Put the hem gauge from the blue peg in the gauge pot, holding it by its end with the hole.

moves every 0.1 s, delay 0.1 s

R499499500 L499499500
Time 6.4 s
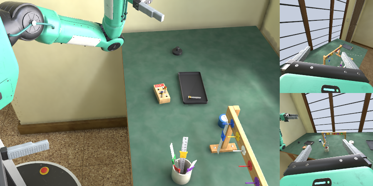C544 R459616323588516544545499411110e340620239 L521592430576519439436516425110e465663505

L500501499500499501500
L502504496500498502500
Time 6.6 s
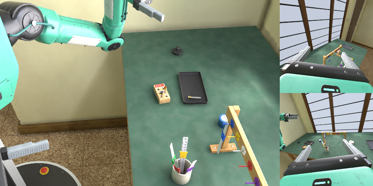C544 R459616323588516544545499411110e340620239 L521592430576520439436516425110e465663505

L505510491501496505500
L509516486502494508487
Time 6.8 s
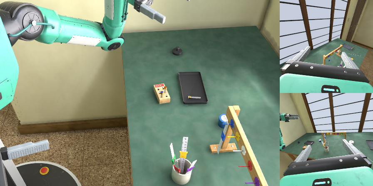C544 R459616323588516544545499411110e340619239 L522593429577521440437514424110e465662505

L513521481502491511500
L515525478502490513476
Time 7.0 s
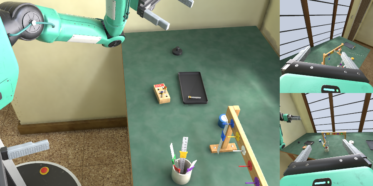C544 R459616323588516544545499411110e341619239 L525597425578528444440511421098e466659507

L515527477502489514500e519468503
L514528477502489514488e522470496
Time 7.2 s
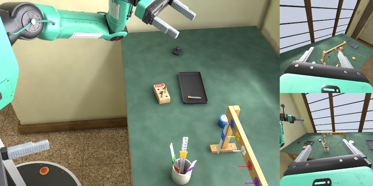C544 R459616323588516544545499411110e341619239 L528603420579536451445507417085e469653508

L513527478502488515500e527476485
L513527479502488515488e529489474
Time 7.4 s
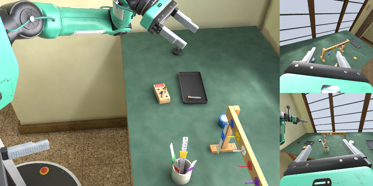C544 R459616323588516544545499411110e341619239 L532609416579545458452503412073e474647508

L513527478503489515500e530500462
L512527478503490514488
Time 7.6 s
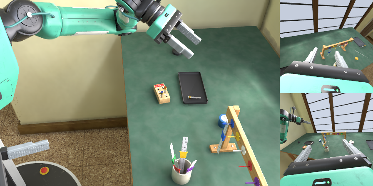C544 R459616323588516544545499411110e341620239 L535615411577554466460499408061e480644503

L511527478502489514500e523503461
L511527478502489515488e521494468
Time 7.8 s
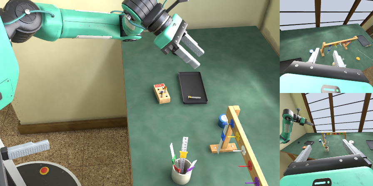C544 R459616323588516544545499411110e341619239 L538621406573563473467498406049e485645494

L511526478502489515500e519488474
L511526479502489514500e517486475
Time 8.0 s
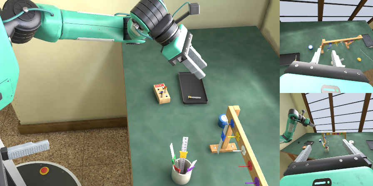C544 R459616323588516544545499411110e341620239 L540627402567571480476496403037e490644488

L511528479502489514500e516487475
L512528480502489514500e515487475
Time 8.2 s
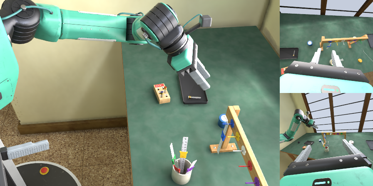C544 R459616323588516544545499411110e340619239 L543633397561578487484496401037e493641482

L513529481502489514500e514486474
L513529482502489514500e512487475
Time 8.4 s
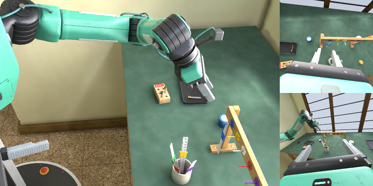C544 R459616323588516544545499411110e340620239 L546639393553584493493496400037e496638477

L513529485502490514500e510488478
L512526489501491512500e508489482
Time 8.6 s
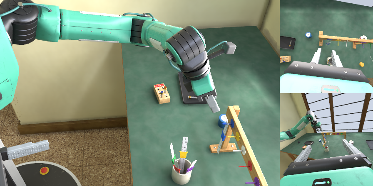C544 R459616323588516544545499411110e340619239 L549646389544590499501498400037e499635472

L510521495501493508500e505495486
R498499501 L507514498
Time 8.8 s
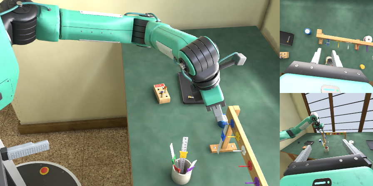C544 R459616323588516544545499411110e340619239 L552651387537593503508500400037e501633469

L504507500500499501500
hold
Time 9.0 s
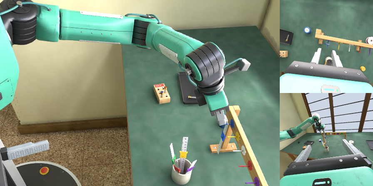C544 R459616323588516544545499411110e340619239 L553654386535594504510500400037e501633467

hold
hold
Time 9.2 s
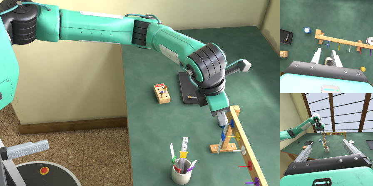C544 R459616323588516544545499411110e340619239 L554654386535594504510500401037e501633467

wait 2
L498498501
hold
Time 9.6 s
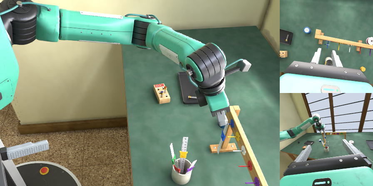C544 R459616323588516544545499411110e340619239 L554654386535594504510500400037e501633467

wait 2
L500500500
L502503500
